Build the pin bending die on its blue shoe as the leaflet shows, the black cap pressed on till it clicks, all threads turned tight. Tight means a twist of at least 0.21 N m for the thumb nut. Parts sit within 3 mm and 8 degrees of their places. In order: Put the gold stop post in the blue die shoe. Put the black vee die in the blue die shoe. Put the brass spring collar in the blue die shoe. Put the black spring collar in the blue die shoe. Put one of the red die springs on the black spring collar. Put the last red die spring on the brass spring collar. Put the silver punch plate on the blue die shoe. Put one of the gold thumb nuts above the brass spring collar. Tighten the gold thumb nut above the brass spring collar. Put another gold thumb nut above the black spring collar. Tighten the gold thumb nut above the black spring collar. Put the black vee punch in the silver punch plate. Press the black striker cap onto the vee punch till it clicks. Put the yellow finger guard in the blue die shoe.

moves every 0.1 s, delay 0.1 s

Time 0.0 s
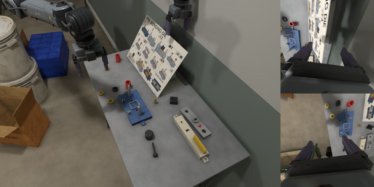C550 R452631389500600500591500541094e378586442 L545630461500600500591500542094e472596511

hold
R492503498500501500500 L492501503
R500500500500500500460 L500500500
R504499502500499500460
R506497500500500500460
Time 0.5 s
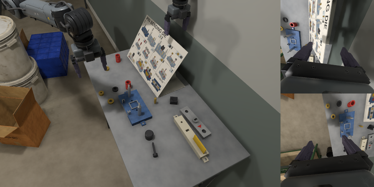C550 R451632390500600500591500541089e378586442 L544630461500600500591500542094e472596511

R499500500500500500460
R499501500500500500470
hold
hold
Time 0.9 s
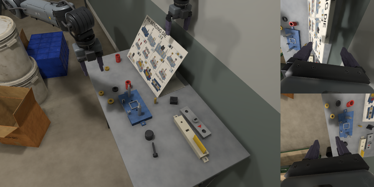C550 R452631389500600500591500541054e378586442 L545630461500600500591500542094e472596511

hold
hold
hold
R485504497500504500500 L487502505500504500500
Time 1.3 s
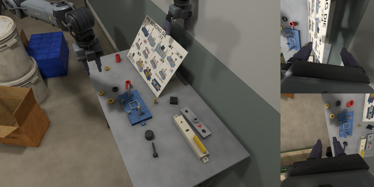C550 R452631389500600500591500541037e378586442 L545630461500600500591500542094e472596511

R469509494500509500500 L473505510500509500500
R455515492500512500500 L460509514500513500500
R451516490500514500500 L456509515500515500500
R449516490500515500500 L454509516500513500500
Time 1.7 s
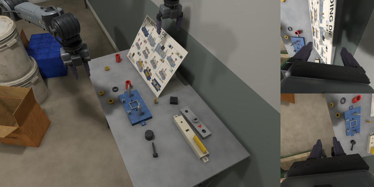C550 R437636387500600500596500528037e370590444 L532632465501600500596500527094e463597516

R449516490500516500500 L453509517500511500500
R449517490500515500500 L453508517500509501500
R449517490500515501500 L454508517500507501500
R449517490500515501500 L454509516500506500500
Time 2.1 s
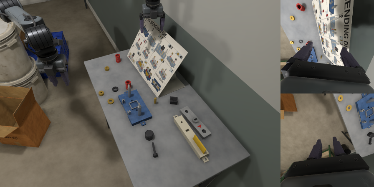C550 R415643382500600500600500505037e357595450 L511636473500600500599500512094e445597529

R449517490500515500500 L454509517500505500500
R450518490500515500500 L454508517500505501500
R451518489499515501500 L454508516500505501500
R450519490500515501500 L454509516500505500500
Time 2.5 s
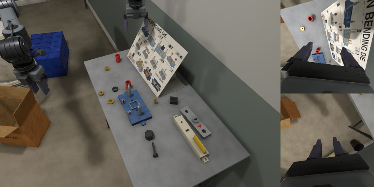C550 R392651378500600500598500481037e349597456 L491639480500600500600500504094e430590544

R452520491500514500500 L454509517500505500500
R462519493500512500500 L455508516500504500500
R473516494499509500500 L456508515500504500500
R487509497499505500500 L464507513500504501500
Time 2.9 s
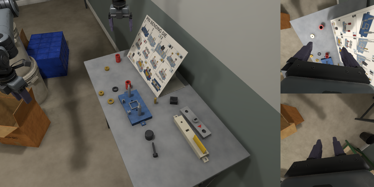C550 R373659374500600500593500462037e346597459 L470643487501600500600499497094e430579566

L473505510500503501500
R500500499500500501500 L485503504
L496501501
hold
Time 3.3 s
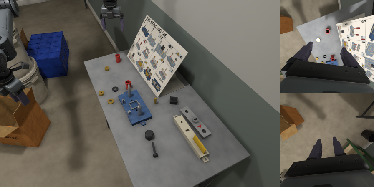C550 R371661374500600500592500460037e346597460 L461645491500600500600500493094e444572578

hold
hold
B501501504
B501502512
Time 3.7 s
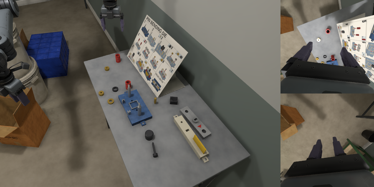C550 R371661374500600500592500460037e346597460 L461645491500600500600500493094e443573578

B502503522
B503503531
B504504538
B505506545
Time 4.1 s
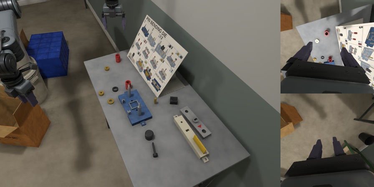C550 R383661372500600500594500467037e350597456 L463645495500600500600500501094e439573580

B506507553
B507508560
B507509565
B507509570
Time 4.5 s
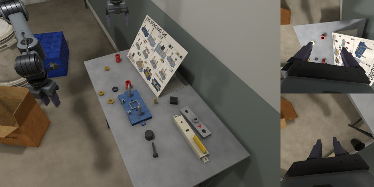C550 R409661370500600500599500483037e362597449 L467645506500600500598500518094e430573585

B508510574
B508510577
B508511579
B508511580
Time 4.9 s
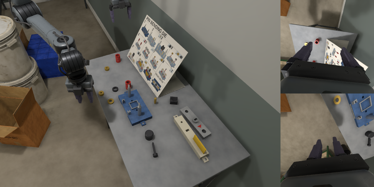C550 R445661376500600500600500506037e380597442 L470645521500600500592500540094e416573590

B509511581
B508510580
B508510578
B508510575
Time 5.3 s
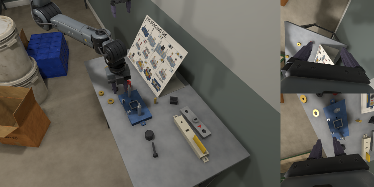C550 R480661391500600500595500531037e401597439 L469645538500600500579500561094e399573591

B508509571
B507509567
B506508561
B506507555
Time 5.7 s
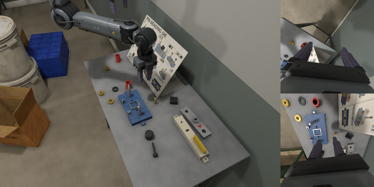C550 R507661411500600500586500550037e421597440 L465645552500600500564500577094e385573589

B505506549
B504506542
B504505533
B503503524
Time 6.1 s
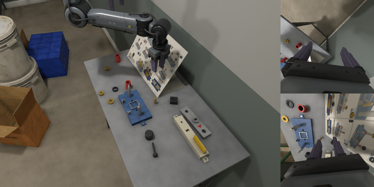C550 R522661427500600500578500562037e433597444 L460645561500600500553500585094e375573586

B502501516
hold
hold
hold
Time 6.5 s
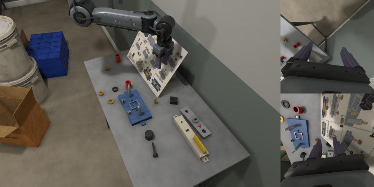C550 R526661431500600500576500565037e438597446 L459645563500600500549500587094e372573584

hold
hold
R497507490500502500500
R494515480500505500500
R492522472500507500500
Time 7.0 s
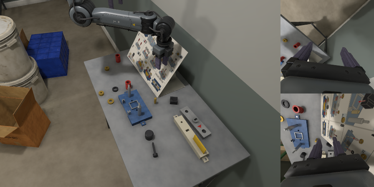C550 R525662430500600500577500564037e437597446 L459645563500600500549500587094e373573584

R492526468500508500500
R492529467500509500500
R492530468500509500500
R492533472500509500500
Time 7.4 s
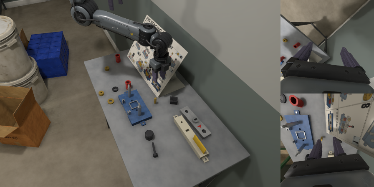C550 R522673416500600500584500554037e440597447 L459645563500600500549500587094e373573584

R493533476499509499500
R495529484499507499500
R498523491500505500500
R500512496
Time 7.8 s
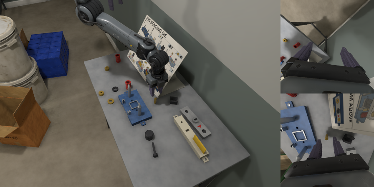C550 R519687406500600500590500543037e446596445 L459645563500600500549500587094e373573584

R500503499
hold
hold
hold
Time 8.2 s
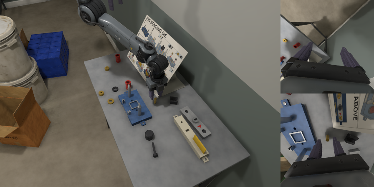C550 R519690405500600500591500542037e448596445 L459645563500600500549500587094e373573584

R500509500
R501518499499500500483
R501517499
R500512500
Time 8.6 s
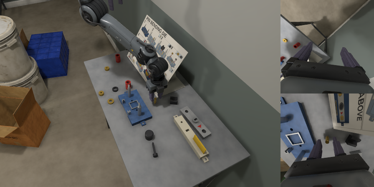C550 R519695405500600500591500542037e450595443 L459645563500600500549500587094e373573584

R500507501
hold
hold
R500500500500500500486
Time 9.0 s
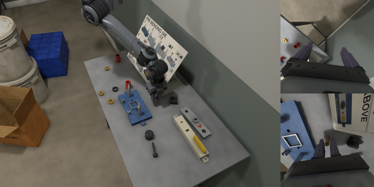C550 R519698405500600499591500541020e452594442 L459645563500600500549500587094e373573584

hold
R500500500
hold
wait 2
R500494500
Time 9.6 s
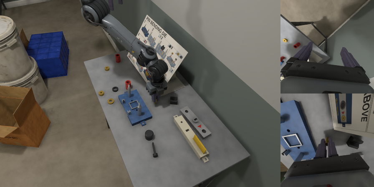C550 R519698405500600500591500541011e452594442 L459645563500600500549500587094e373573584

R500487500
R498479499500498500500
R495471497500496500500
R488464493500495500500
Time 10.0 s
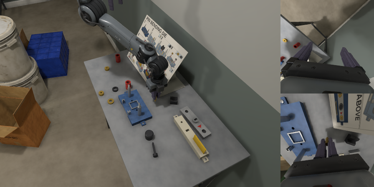C550 R518690405500600499590500543011e449595444 L459645563500600500549500587094e373573584

R481460488500494500500
R473463484500493501500
R468472481500494501500
R464489479501494500500
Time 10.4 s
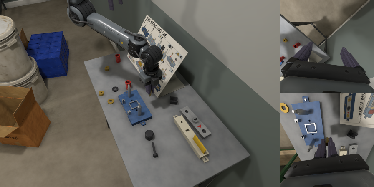C550 R509674399500600499586500552011e436597446 L459645563500600500549500587094e373573584

R464508479500493500500
R472527483500493500500
R483538489500494500500
R493536495499495500500
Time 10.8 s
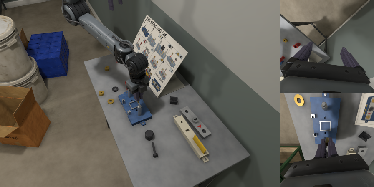C550 R496681391500600500580500560011e430598448 L459645563500600500549500587094e373573584

R497527498499496500500
R499514499
R500504499
hold
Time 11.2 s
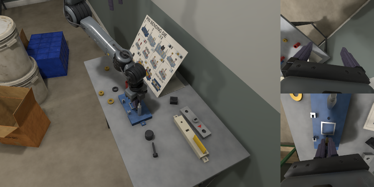C550 R494690390500600499577500564011e432598445 L459645563500600500549500587094e373573584

hold
R500501501
R500503501501500499500
R500504500
R500504500
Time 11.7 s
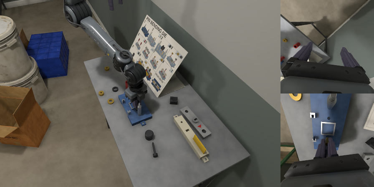C550 R494691390501600500577499564011e432598445 L459645563500600500549500587094e373573584

R500503500
R500504500
R500508500
R500510500
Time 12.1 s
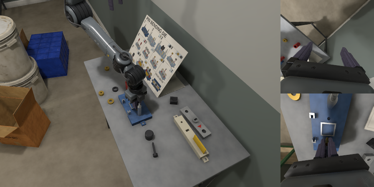C550 R494693390501600500577499564011e433598445 L459645563500600500549500587094e373573584

R500507500
hold
hold
R500500500500500500512
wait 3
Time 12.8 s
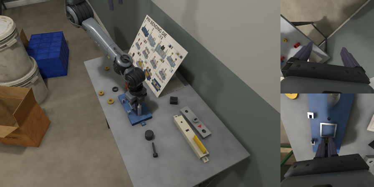C550 R494696390501600500577499564011e434598444 L459645563500600500549500587094e373573584

hold
hold
hold
hold
R500487500
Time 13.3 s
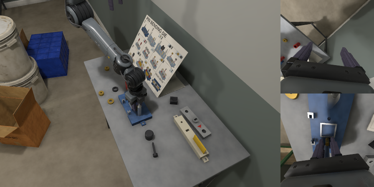C550 R494696390501600500577499564023e434598444 L459645563500600500549500587094e373573584

R500473500
R500466500
R500465500
R501464500500497500500
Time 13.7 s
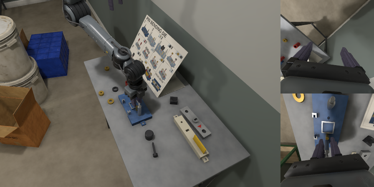C550 R494684390501600500577499564023e431598447 L459645563500600500549500587094e373573584

R502465501499493500500
R504474501499488499500
R507484502499484499500
R511490503499483499500
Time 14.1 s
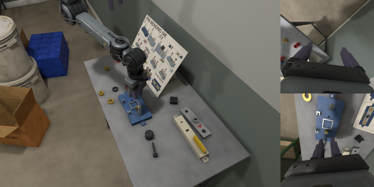C550 R496671391503600499568499573023e427598449 L459645563500600500549500587094e373573584

R513492503499482498500
R514493503499482498500
R514494504499482498500
R514495504499482498500
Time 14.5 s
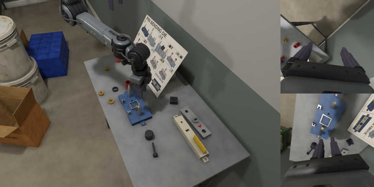C550 R501668392505600498545499589023e427598448 L459645563500600500549500587094e373573584

R514497505499482497540
R515498505499482497500
R515498505500482498500
R515497505500482498500
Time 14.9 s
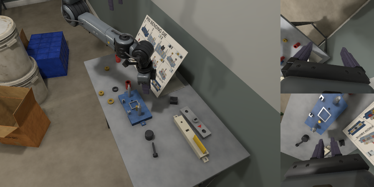C550 R508666394510600499519500598031e429598447 L459645563500600500549500587094e373573584

R515498505500482497500
R515499505500482497500
R515499504500483498500
R515499504500483498500
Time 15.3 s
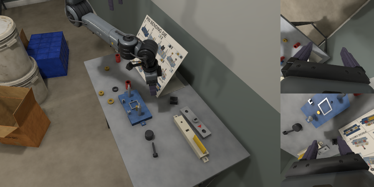C550 R514665397513599502491499600063e434598446 L459645563500600500549500587094e373573584

R515499505501482497500
R514499506501482497500
R515500506501482498500
R514500505501482498500
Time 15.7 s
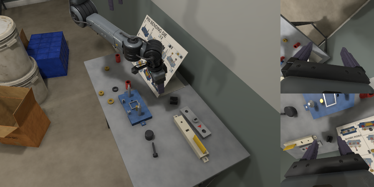C550 R521665399516599506464500593063e439597444 L459645563500600500549500587094e373573584

R514500505501482498500
R514500506501482498500
R515500506501482498500
R515500505502483498500
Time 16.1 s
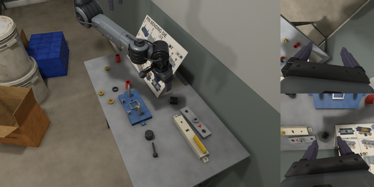C550 R527665401516598512440500580063e445596440 L459645563500600500549500587094e373573584

R514501505502483498500
R513502506502482498500
R513502506502482499500
R514501506502482499500
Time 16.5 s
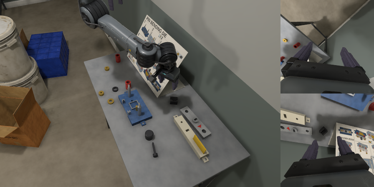C550 R533666404514597519420500561063e453594435 L459645563500600500549500587094e373573584

R514501505502482499500
R513502505502482499500
R513503505502482498500
R513504505502483499500
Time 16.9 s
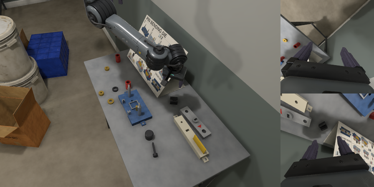C550 R540667406510596525407500536063e461589429 L459645563500600500549500587094e373573584

R512504505502483499500
R509504504502486499500
R505505502502490500500
R502503501501494500500
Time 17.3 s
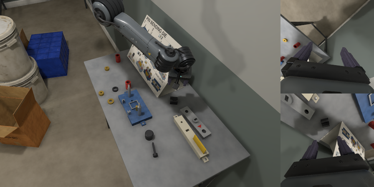C550 R544669408504595530401500514063e469583422 L459645563500600500549500587094e373573584

hold
hold
hold
hold
R500502500 L500502500
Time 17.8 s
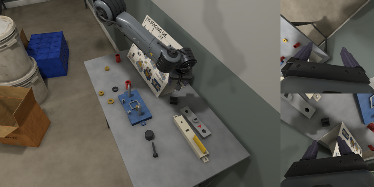C550 R544669408503595531401500510063e471581420 L459645563500600500549500587094e373573584

R500508500e500507500 L500507500e500507500
R500515500e500516500 L500515500e500516500
R500522500e500521500 L500521500e500521500
R500526500e502520499 L500526500e501522500
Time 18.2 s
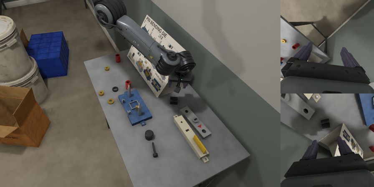C550 R544674408503595531401500510063e471585420 L459650563500600500549500587094e373576584

R501525500e501519499 L500525500e501521500
R501521499e500520500 L500521500e500520500
R500519500e500520500 L500520500e500520500
R500518500e499520500 L500519500e500520500
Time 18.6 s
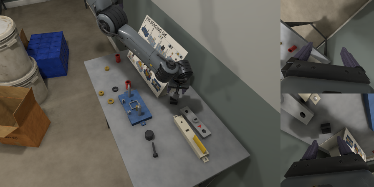C550 R544685408503595531401500510063e472593420 L459661563500600500549500587094e373585584

R500519500e500520500 L500519500e500520500
R500520500e500520500 L500519500e500520500
R500517500e499521501 L500516500e499519500
R500510500e498519502 L500510500e499516499
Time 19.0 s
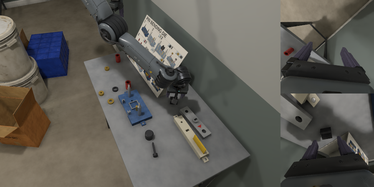C550 R544693408503595531401500510063e472602420 L459669563500600500549500587094e373594584

hold
hold
hold
hold
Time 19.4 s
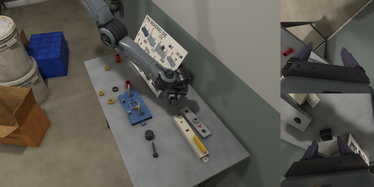C550 R544695408503595531401500510063e471607420 L459670563500600500549500587094e373598584

hold
R500510500500499500500
R500519500500499500483
R501517500
R501512500
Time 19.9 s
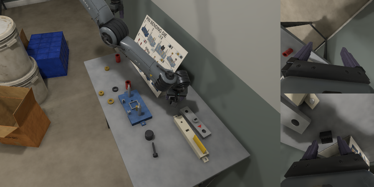C550 R544699408503595531400500509063e473605419 L459671563500600500549500587094e373598584

R500507500
hold
hold
R500500500500499500483
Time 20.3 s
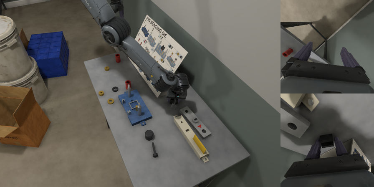C550 R544702408503595531400500510046e475604418 L459671563500600500549500587094e373598584

hold
hold
hold
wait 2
R500494500
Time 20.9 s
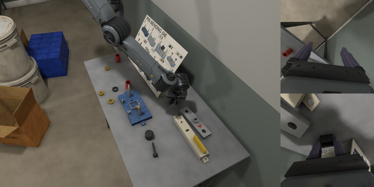C550 R544702408503595531400500509039e475604418 L459671563500600500549500587094e373598584

R500489500500501500500
R501488499500506500500
R500489497500511500500
R499490496500515500500
